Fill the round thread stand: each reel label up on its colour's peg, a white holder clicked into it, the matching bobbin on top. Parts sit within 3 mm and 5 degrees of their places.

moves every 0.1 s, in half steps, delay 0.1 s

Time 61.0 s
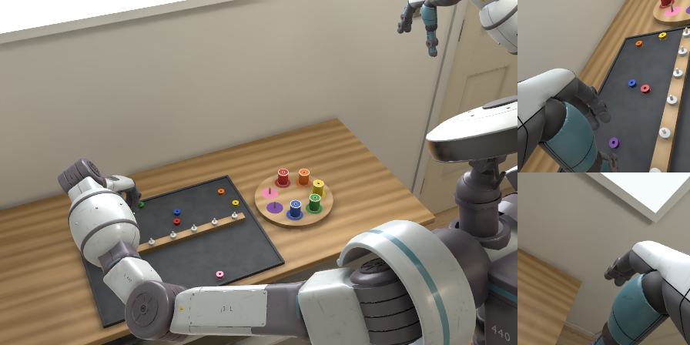C540 R610682612500600501465499593119t521486652i530630654m506630655e708693552 L401789550501600501466501406046t521475653i533409654m509409654e451741435

L390506480500492502500
L404514482498492502500
L434524488498492502500
L462528494498494504500
L484520498500496504500
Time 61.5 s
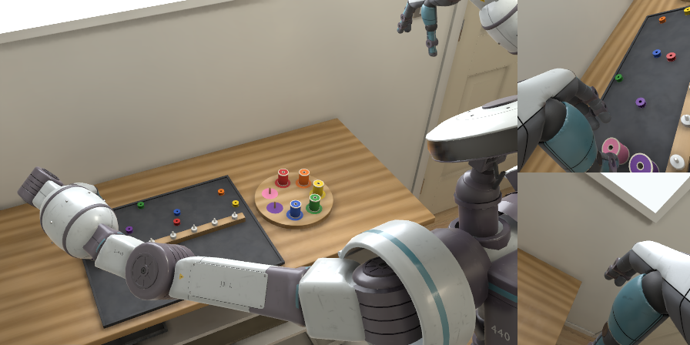C540 R610682613500600501465499594119t521486652i530630654m506630655e708693552 L381793546501600500472500404046t521475653i533409654m509409654e452729449

hold
hold
hold
L500514502
L502528504
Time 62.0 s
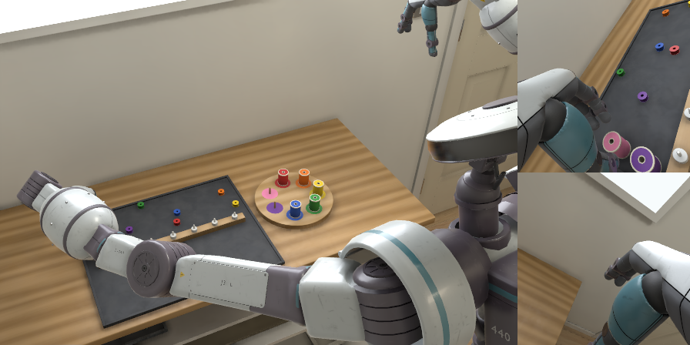C540 R610682612500600501465499593119t521486652i530630654m506630655e708693552 L380794546500600501473500404046t521475653i533409654m509409654e452729449

L502536504
L500532502t501498500i500501500m500502500
L498524498t501495500i500504500m500505500
L500518498t500491500i500508500m500508500
Lt500490500i500510500
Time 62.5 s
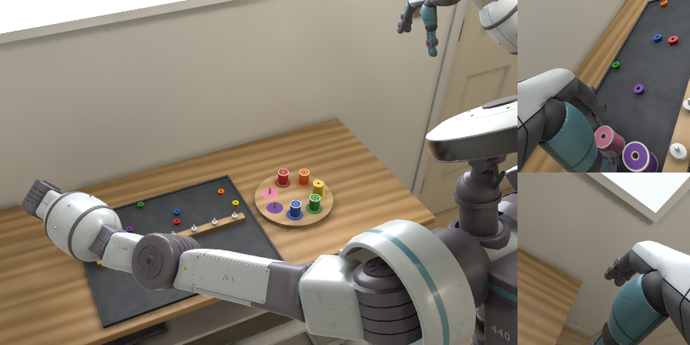C540 R610682612500600501465499593119t521486652i530630654m506630655e708693552 L380802546500600501473500404037t522470653i533413654m509414654e454728453

Lt500497500i500504500m500505500
Lt500498500i500504500m500505500
Lt501495499i500503499m500503499
Lt502477493i499511497m500510496
Lt504464487i498517495m499515493
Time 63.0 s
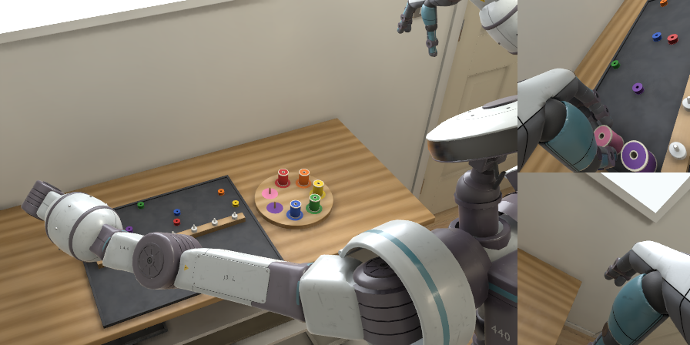C540 R610682612500600501465499593119t521486652i530630654m506630655e708693552 L380802546500600500473500404025t522465653i534419654m509419654e454728453

L500498500t504467488
L500480500t504467488i497518494m499516493
L502456502500502500500t503469489m500516494
L512430506t503471490i498516495m500514495
L528418512500504500500t503474491i498514496m500513495e480510452
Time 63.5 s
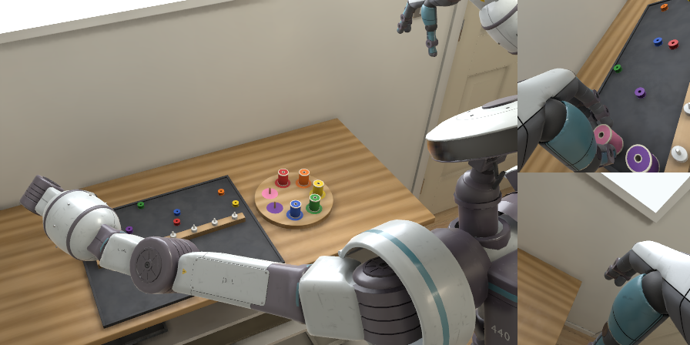C540 R610682613500600501465499593119t521486652i530630654m506630655e708693552 L381794547499600500472500404023t522463652i534420654m509420654e452730449

L558432520t502476492i498513496m499512495e484524446
L584456532t502479494i498512497m499511496e494536452
L602478540500502498500t502481494i498511497m499509496
L606492542500504498500t502482495i498510497m500509497
L608500544t502483495i498509497m500508497
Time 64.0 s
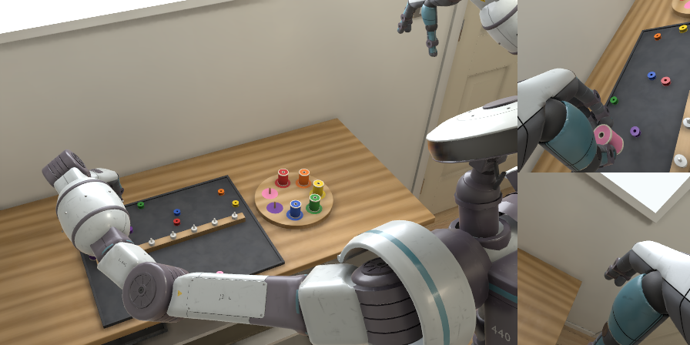C540 R610682612500600501465499594119t521486652i530630654m506630655e708693552 L401783554499600500470499405024t522464653i534420654m509420654e451738438

L606500544
L606502542500502498500
L606500542502504498500t502481494i499511497m500509496
L608500542t502479494i498512497m500510496e514522506
L606500542500504498500t502478493
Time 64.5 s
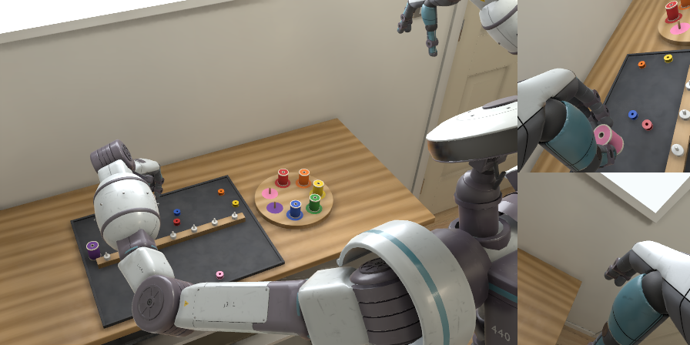C540 R610682612500600501465499593119t521486652i530630654m506630655e708693552 L429783565499600500468500405024t522464653i534420654m509420654e455746437

L606500540m499511496
L606500542
L604498542500502500500m499510496
L606498542502504500500t502479494
L606500540
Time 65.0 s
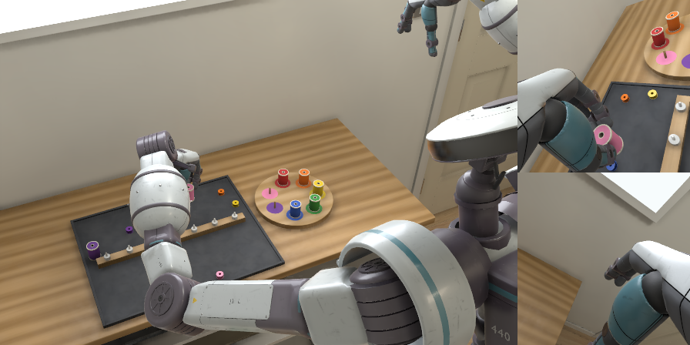C540 R610682612500600501465499594119t521486652i530630654m506630655e708693552 L456783575499600500465500406024t522464653i533420655m508420654e460751443

L606500542500502498500
L606500542500504498500
L606500542
L606498542e530508540
L606498542500502500500
